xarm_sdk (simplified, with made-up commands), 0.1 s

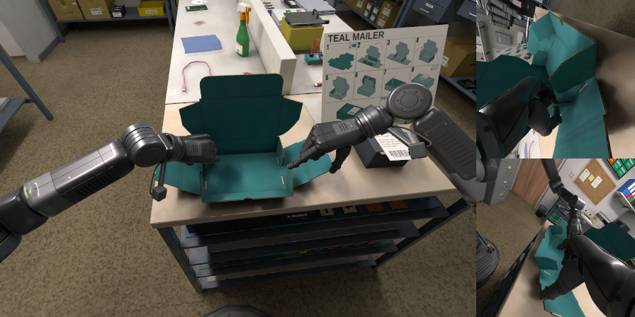R 425 -178 110, -1 26 -97, -7 96 26, 70, tips 15 -12 123, 16 102 125, 6 43 75, -10 40 66, -22 39 60. L 513 96 33, 55 5 -84, -10 99 -1, 0, tips 17 -37 106, 20 -51 108, 7 -45 63, -10 -42 56, -22 -41 51. Base. Head 0 48. Camera 78 -1 542, 66 0 -76, 0 -100 0
right.set_servo_cartesian([425.1, -177.6, 109.6, 165.2, 0.4, -175.7])
right.set_gripper_position(615)
right.move_thumb(14.7, -11.8, 122.6)
right.move_index(15.7, 102.0, 124.9)
right.move_middle(6.2, 43.4, 74.6)
right.move_ring(-9.8, 40.4, 66.3)
right.move_little(-21.6, 38.8, 60.0)
left.set_servo_cartesian([513.1, 96.4, 33.2, -179.6, 33.4, -173.8])
left.set_gripper_position(0)
left.move_thumb(16.8, -37.1, 106.4)
left.move_index(19.6, -51.0, 107.7)
left.move_middle(6.7, -45.0, 62.6)
left.move_ring(-10.0, -41.9, 56.4)
left.move_little(-21.6, -41.5, 51.4)
base.move(0.0, 0.0, 0.0)
head.move(0.0, 48.1)

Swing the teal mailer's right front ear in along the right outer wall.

right.set_servo_cartesian([419.5, -188.7, 109.6, 163.9, 0.3, -175.4])
right.set_gripper_position(617)
right.move_thumb(14.7, -11.9, 122.6)
right.move_index(15.6, 106.0, 123.2)
right.move_middle(6.4, 43.4, 74.3)
right.move_ring(-9.8, 40.5, 66.3)
right.move_little(-21.1, 39.3, 59.1)
left.set_servo_cartesian([512.9, 96.4, 30.4, -179.8, 33.2, -173.8])
left.move_thumb(19.8, -46.1, 101.4)
left.move_index(21.2, -41.8, 101.5)
left.move_middle(6.7, -45.1, 62.6)
left.move_ring(-10.0, -42.9, 55.4)
left.move_little(-21.2, -41.5, 51.3)
base.move(0.0, -0.1, 0.0)
